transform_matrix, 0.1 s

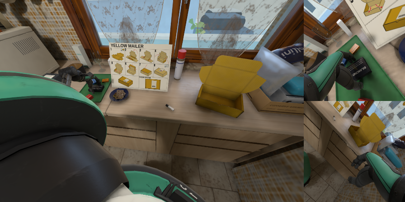R 332 -332 150, 0 0 -100, 77 64 0, 34, tips 15 22 125, 24 71 126, 6 71 126, -10 40 67, -22 39 60. L 321 713 22, 1 0 -100, -87 -50 -1, 78, tips 15 -1 124, 23 -93 126, 6 -93 125, -10 -40 66, -21 -39 60. Base. Head 34 46. Camera 83 45 499, 55 39 -74, 56 -83 -2
right matrix: -0.637 0.770 0.002 0.332 0.770 0.637 -0.005 -0.332 -0.005 -0.001 -1.000 0.150; gripper: 0.034; thumb: 0.015 0.022 0.125; index: 0.024 0.071 0.126; middle: 0.006 0.071 0.126; ring: -0.010 0.040 0.067; little: -0.022 0.039 0.060
left matrix: 0.501 -0.865 0.008 0.321 -0.865 -0.501 0.000 0.713 0.004 -0.007 -1.000 0.022; gripper: 0.078; thumb: 0.015 -0.001 0.124; index: 0.023 -0.093 0.126; middle: 0.006 -0.093 0.125; ring: -0.010 -0.040 0.066; little: -0.021 -0.039 0.060
base: 0.000 0.000 0.000
head: 0.595 0.805

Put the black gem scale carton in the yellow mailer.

right ring: -0.010 0.039 0.067; little: -0.021 0.039 0.060
left matrix: 0.501 -0.865 0.008 0.320 -0.865 -0.502 0.001 0.713 0.003 -0.008 -1.000 0.020; gripper: 0.077; thumb: 0.015 -0.003 0.124; index: 0.023 -0.092 0.126; middle: 0.006 -0.092 0.125
